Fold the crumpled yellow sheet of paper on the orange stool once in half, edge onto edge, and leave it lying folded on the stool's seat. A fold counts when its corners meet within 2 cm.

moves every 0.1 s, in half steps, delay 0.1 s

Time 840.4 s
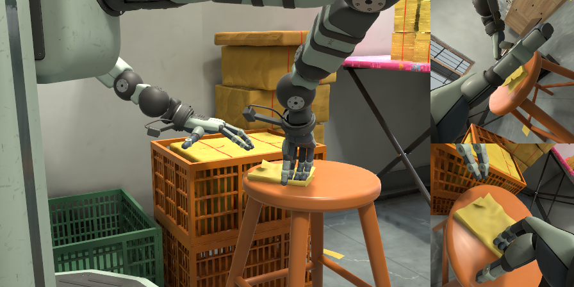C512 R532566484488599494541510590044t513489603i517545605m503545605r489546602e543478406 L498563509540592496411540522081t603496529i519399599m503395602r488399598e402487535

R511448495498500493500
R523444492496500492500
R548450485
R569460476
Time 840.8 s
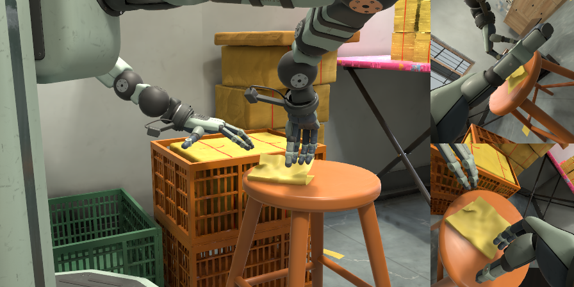C512 R534556484492599493542510590044t513489603i517546605m503545605r489546602e541479401 L498562509540591496411540522081t603496529i519399599m503395602r488399598e402487535

R581474470
R582484469
R555492479500500497500
hold
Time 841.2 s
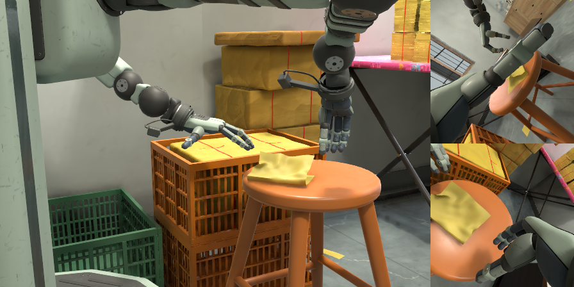C512 R551550478492599493542510590044t513489603i517546605m503545605r489546602e537480394 L498562509540591496411540522081t603496529i519399599m503395602r488399598e402487535

hold
hold
R500498500
R496498505499498502500
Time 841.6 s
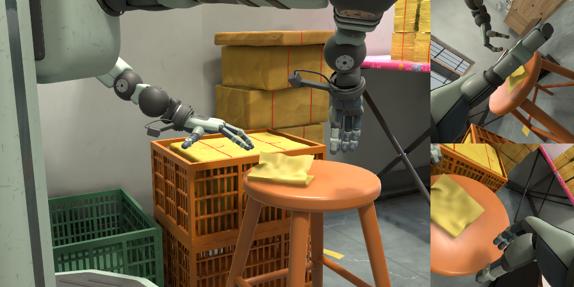C512 R553550477493599492542510590044t513489603i517546605m503545605r489546602e537480394 L498563509540591496411540522081t603496529i519399599m503395602r488399598e402487535

R481498529490496507500
R464500556481494513500
R456502567473492517500
R457504562471492519500
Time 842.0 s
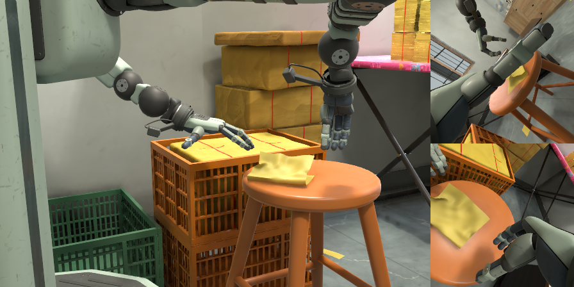C512 R548550484487598483538521590044t513489603i517546605m503545605r489546602e542477403 L498563509540591496411540522081t603496529i519399599m503395602r488399598e402487535

R463508554471494519500
R467514545471496519500 L498498499
R474522533475496514500
R479530525480496510500
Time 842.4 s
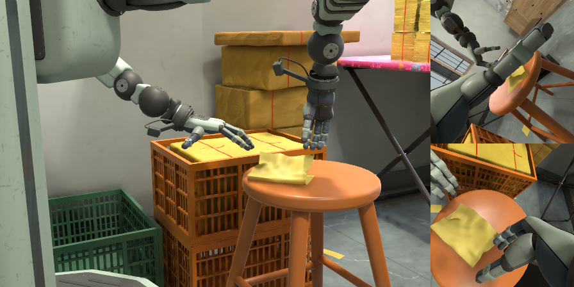C512 R541552495475589462530545584044t513489603i517546605m503545605r489546602e548471429 L498563509540592496411540522081t603496529i519399599m503395602r488399598e402487535

R489534515488498506500
R497534510495500504500 L501498498501500498500
R501532506 L513500502510500497500
R501528506 L526502505518500496500
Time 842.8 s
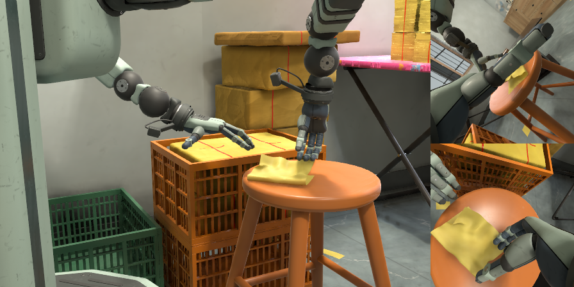C512 R539559498472584454527553581044t513489603i517546605m503545605r489546602e548471441 L499563509541591497411540522081t603496529i519399599m503395602r488399598e402487535

R501524506 L532502506521500495500
R500518503 L530500507518500496500
R500516503 L519500504512500497500
R499514502
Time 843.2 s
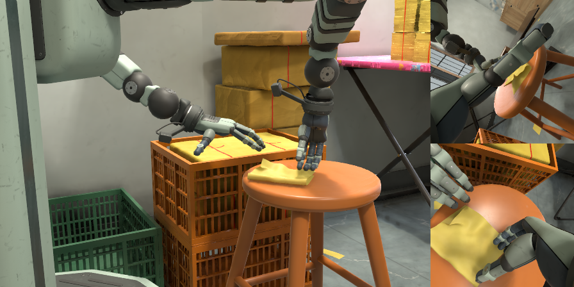C512 R540564499472584455527553581044t513489603i517546605m503545605r489546602e547473444 L505563511543590509412540528081t603496529i519399599m503395602r488399598e408488532

R498514499
R498510499
R500506500
hold
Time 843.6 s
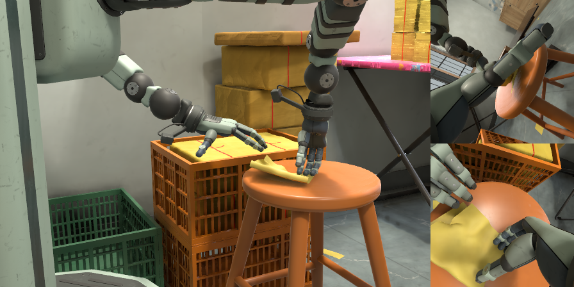C512 R540567499472585455527552581043t513489603i517546605m503545605r489546602e547474445 L506563511544589510413539528081t603496529i519399599m503395602r488399598e409488532

Rm500502501
Rm500503502
Rm500505503
Rm500506503
Rm500505502
Rm500503501
Rm500502500 L503498500
R497502498 L516502499
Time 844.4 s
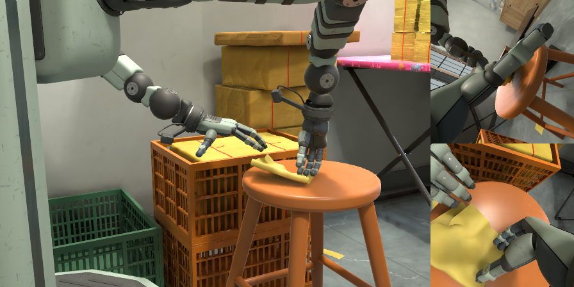C512 R540567499472585455527552581043t513489603i517545605m504544605r489546602e547474446 L506563511544589510413540528081t603496529i519399599m503395602r488399598e409488532

R497504498 L528510499
Rm499503502 L520520500
Rm499506503 L505526504
R498504496m499508504 L492530507
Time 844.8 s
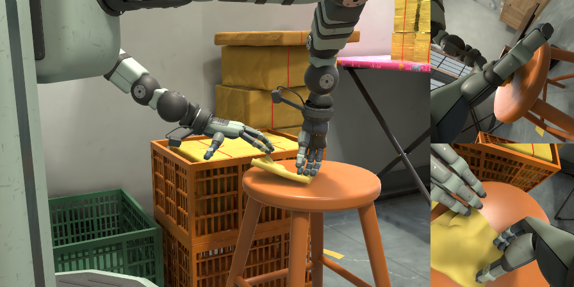C512 R540568499472585455527552581042t513489603i517544605m504543604r489545602e547474446 L510565511544589510413539528081t603496529i519399599m503395602r488399598e412490529

Rm499510505 L489528505
Rm499512505 L489526505
Rm499514505 L490522503
Rm499516505 L493518502
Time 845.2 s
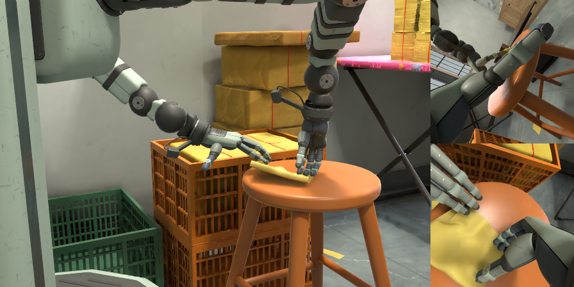C512 R540567499472585455527552581042t513489603i517545605m503543605r489546602e547474446 L508572512544589510413540528081t603496529i519399599m503395602r488399598e412495528

Rm500517505 L494516501
L496512502
Rm500517506 L497512500
hold
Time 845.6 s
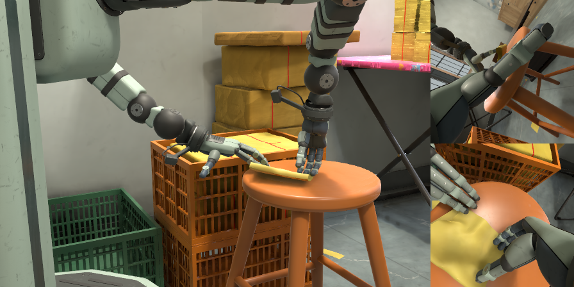C512 R540567499472585455527552581043t513489603i517545605m504544605r489546602e547474446 L507575513544589510413540528081t603496529i519399599m503395602r488399598e412497527

hold
Rm499514505
Rm499505502
Rm499503501
Rm499504502 L496502495
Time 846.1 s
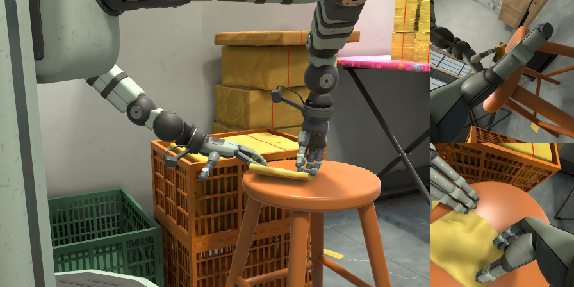C512 R540567499472585455527552581043t513489603i517545605m504544605r489546602e547474446 L507576513544589510413540528081t603496529i519398598m503395602r488399598e412498526

Rm499507503 L494500491
Rm500509504 L494500488
Rm500512505 L495500486e494504501
R498504496m500514505 L495500486
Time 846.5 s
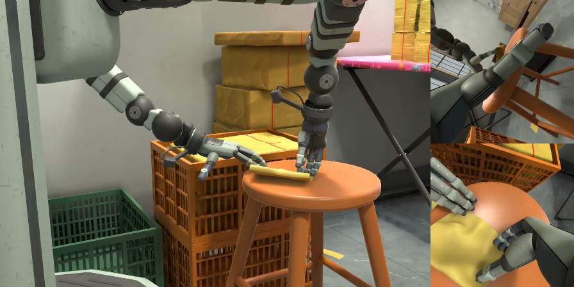C512 R540568499472585455527552581042t513489603i517544605m503543604r489545602e547474446 L506576511544589510413540528081t603496529i518398598m503395602r488399598e411498527

Rm500516506 L494500488
Rm500517506 L496500492
Rm499517506
Rm498517506
